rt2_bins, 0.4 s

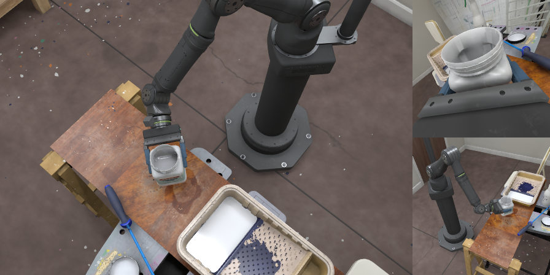R 499 463 139, -10 96 -26, 99 8 -8, 93. Camera 433 886 1350, -4 -39 -92, -100 9 1

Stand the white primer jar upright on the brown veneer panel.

0 185 83 116 128 122 128 62
